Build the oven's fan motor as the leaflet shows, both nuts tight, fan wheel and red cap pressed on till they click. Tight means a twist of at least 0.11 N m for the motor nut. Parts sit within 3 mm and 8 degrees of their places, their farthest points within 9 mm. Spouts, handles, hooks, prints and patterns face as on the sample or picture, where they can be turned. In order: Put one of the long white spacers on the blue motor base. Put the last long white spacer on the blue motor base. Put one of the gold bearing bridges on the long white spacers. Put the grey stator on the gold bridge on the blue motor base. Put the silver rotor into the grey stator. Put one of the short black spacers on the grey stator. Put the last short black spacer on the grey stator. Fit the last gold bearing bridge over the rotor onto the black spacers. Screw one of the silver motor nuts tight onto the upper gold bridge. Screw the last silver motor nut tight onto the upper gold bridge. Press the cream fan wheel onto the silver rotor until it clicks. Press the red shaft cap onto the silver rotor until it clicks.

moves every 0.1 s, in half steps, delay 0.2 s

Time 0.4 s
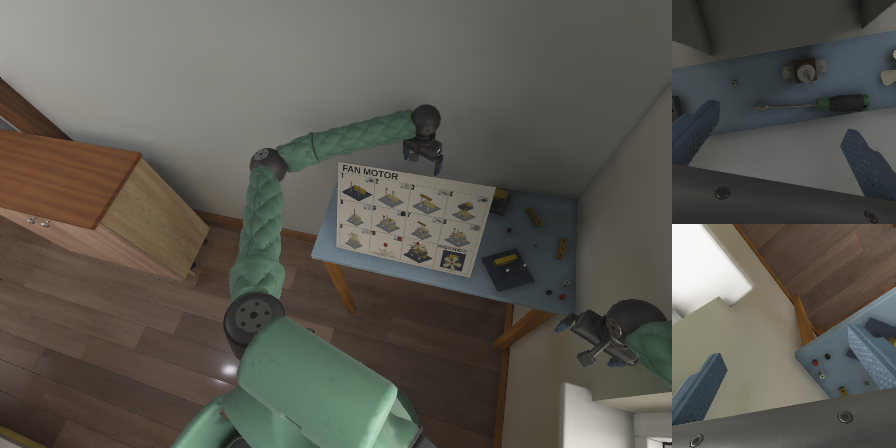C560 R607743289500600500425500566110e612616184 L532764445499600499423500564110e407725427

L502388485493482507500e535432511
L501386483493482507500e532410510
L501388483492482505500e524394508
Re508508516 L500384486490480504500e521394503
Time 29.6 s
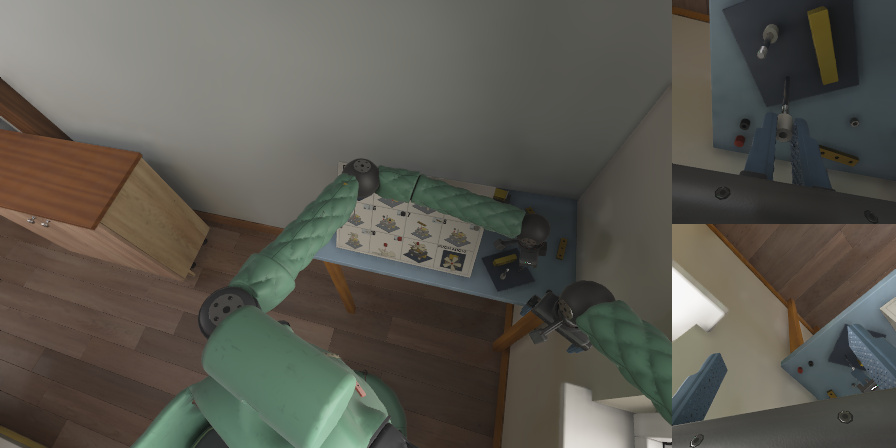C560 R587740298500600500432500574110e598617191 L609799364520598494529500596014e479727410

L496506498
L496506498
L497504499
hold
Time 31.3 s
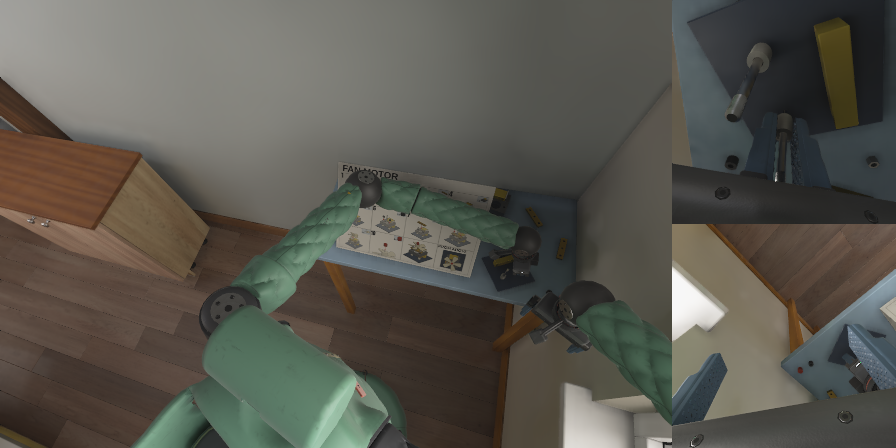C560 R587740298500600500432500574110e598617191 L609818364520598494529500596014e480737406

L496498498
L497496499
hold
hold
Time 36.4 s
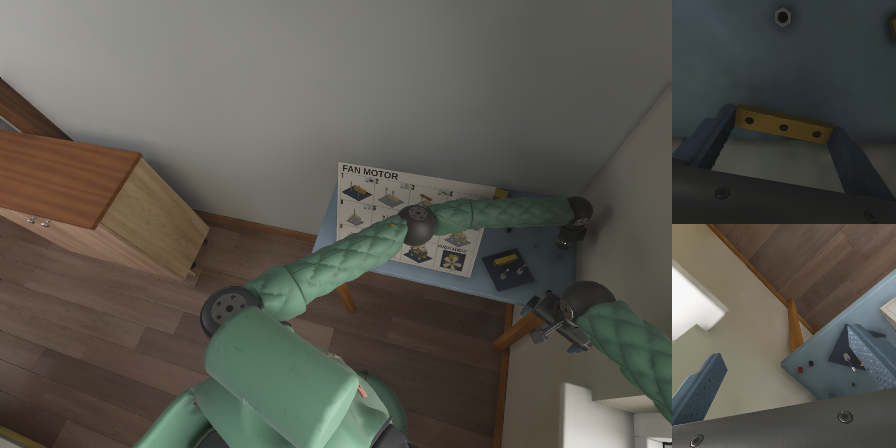C560 R588740298500600500432500574110e598617191 L648815383518598490553500585083e514735371

L418430464498540501500e452482564
L410446457498540501500e448488559
L404458454498538501500e446494556
L403462452498538501500e446498549
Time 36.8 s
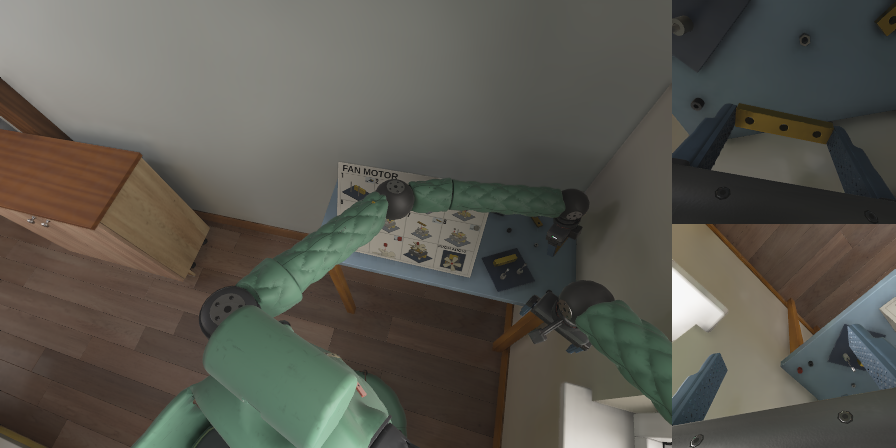C560 R587739298500600500432500574110e597617191 L634799377515598486573499568083e502729390

L402462455498538501500e450496544
L406466457498536501500e457494536
L417478462499532503500
L430492468499528503500
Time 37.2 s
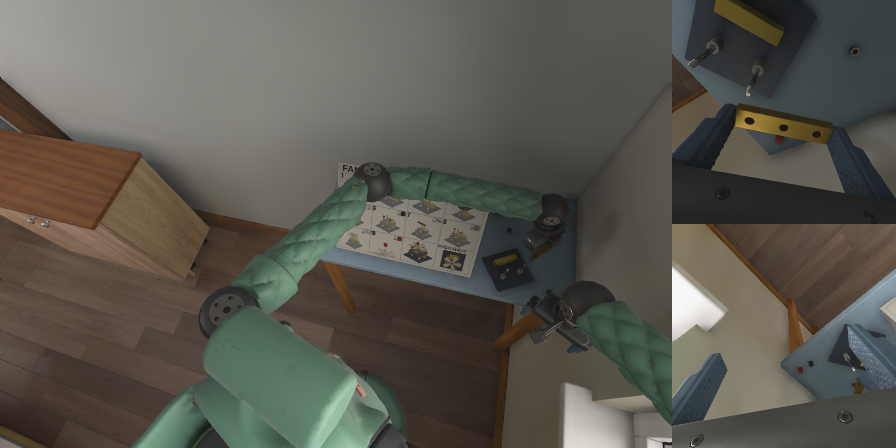C560 R587740298500600500432500574110e598617190 L615792368511598482589499546083e487726404

L451516478498524501500
L469536487500522500500
L486538493500514500500
L494524499500508500500
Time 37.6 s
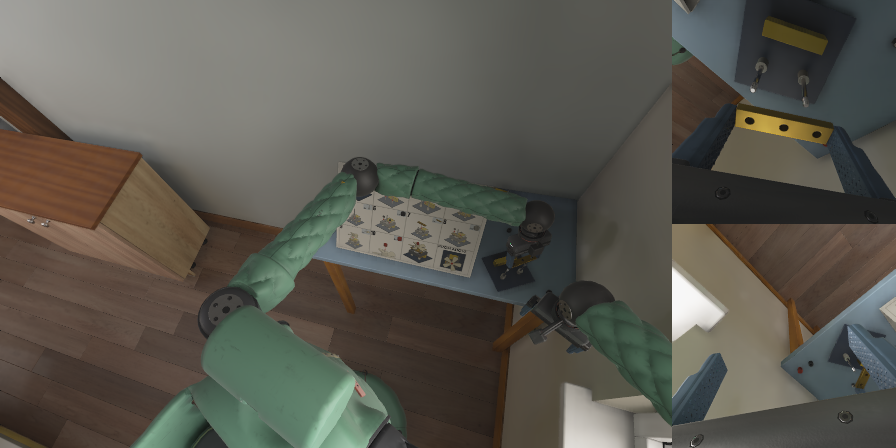C560 R587739298500600500432500574110e598617190 L602793362506598480596500528083e478726410

L496508501
hold
hold
L497496499
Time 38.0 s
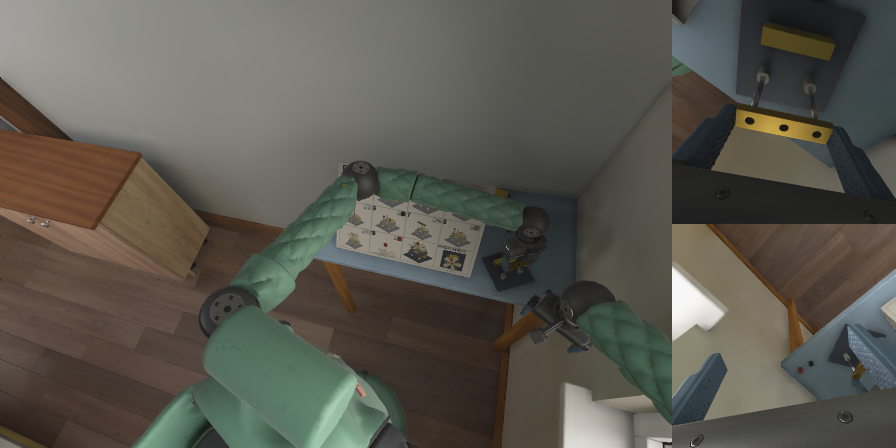C560 R588740298500600500432500574110e598617190 L602798362505598480597500523083e478730410

hold
L497500499
L497502499
L497506499500498500500
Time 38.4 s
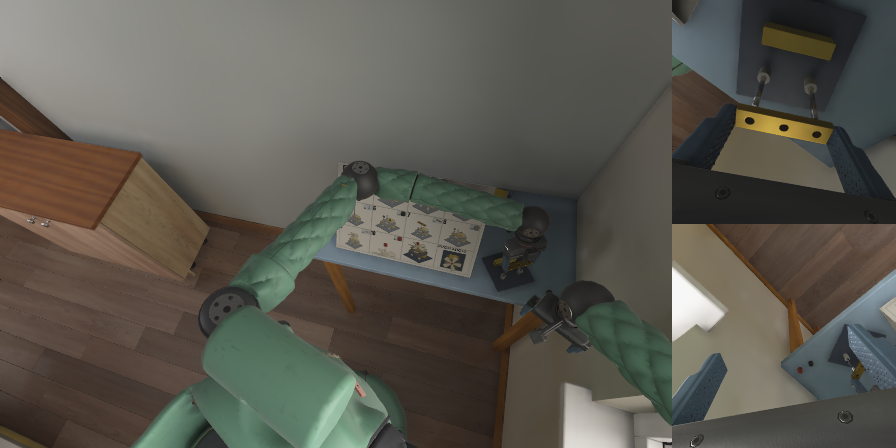C560 R587740298500600500432500574110e598617190 L602798362505598480597500523083e478730410

L497506499
L497506499
L497504499
L497504499
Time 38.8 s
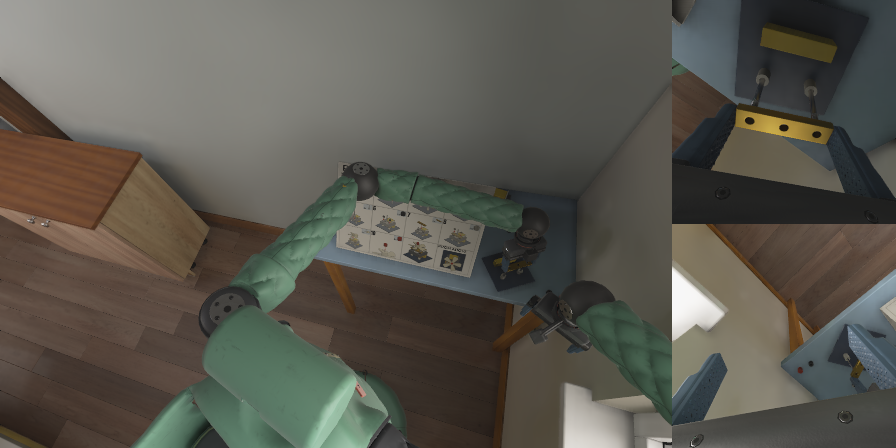C560 R587740298500600500432500574110e598617191 L602800362505598480597500524083e478731409

L497504499
L497504499
L497504499
hold
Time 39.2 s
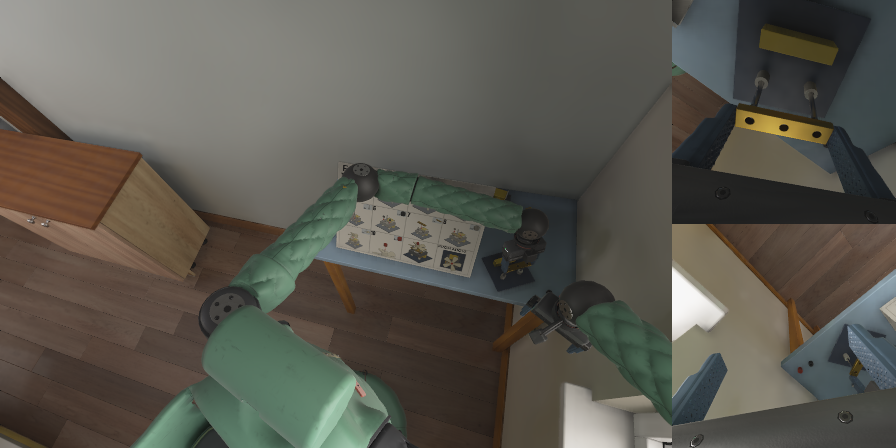C560 R587740298500600500432500574110e598617190 L602802362505598480597500524083e478732409

hold
hold
L496508501e510506490
L496520501e509512489
L497536499e513524484
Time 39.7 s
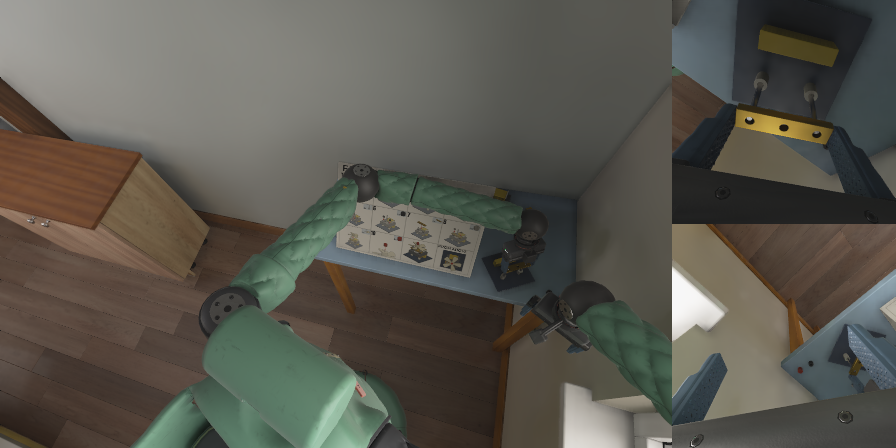C560 R587740298500600500432500574110e598617190 L602802362505598480597500524083e478732409

L497544499e514530481
L497542499e512530482
L497534499e510526483
L496522501e512520485
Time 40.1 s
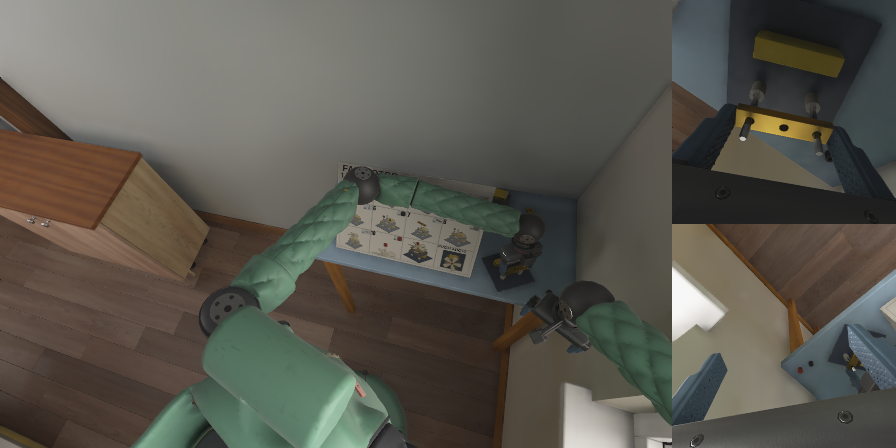C560 R587740298500600500432500574110e598617191 L602810362505598480597500524083e478735408

L496512501500500500510e513514487
L494504499500500500507
hold
L497498499
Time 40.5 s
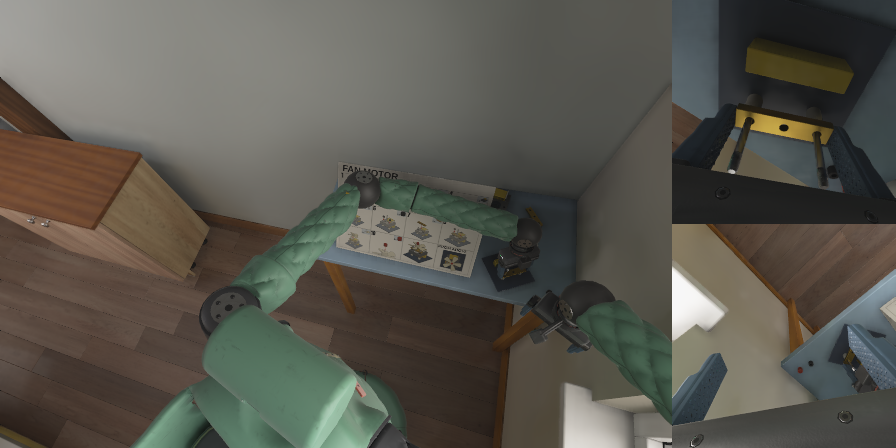C560 R587740298500600500432500574110e598617191 L602816362505598480597500524083e479738407

hold
hold
L497496499
hold
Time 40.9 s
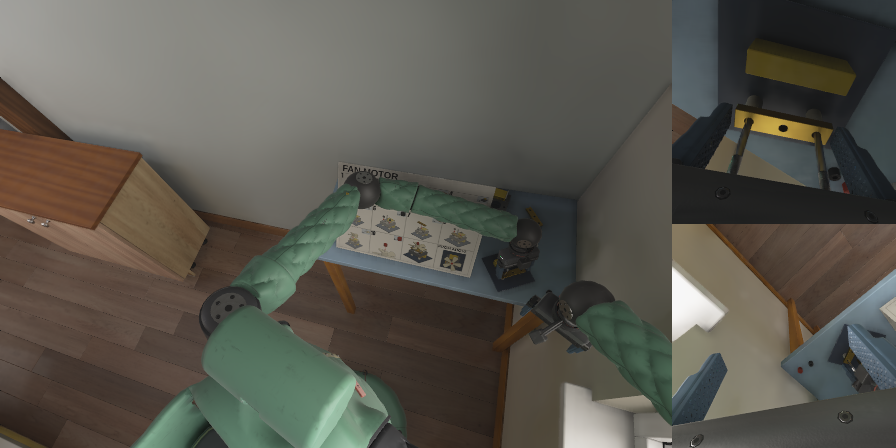C560 R587740298500600500432500574110e598617190 L602816362505598480597500524090e479738407

hold
L497482499
L497466499
L496438501
L496416501e506464506
L490398500e504454509
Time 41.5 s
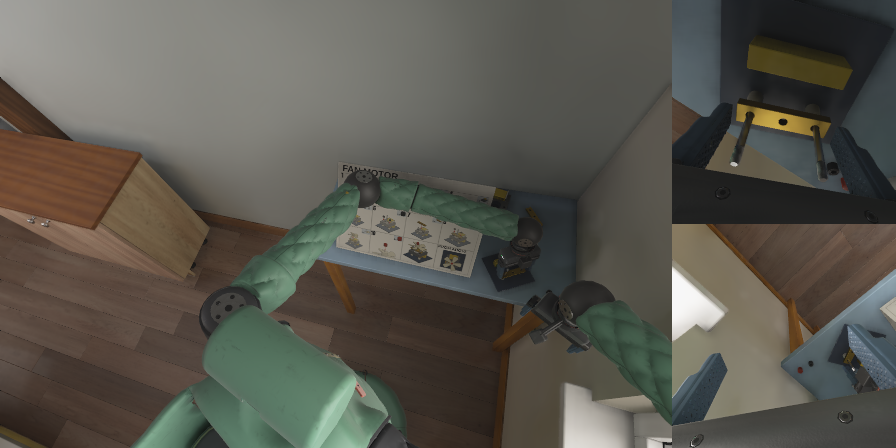C560 R587740298500600500432500574110e598617190 L602813362505598480597500524090e479737407

L482396498e501454512
L463402499e480460521
L443408502e464464529
L430418504e456464532
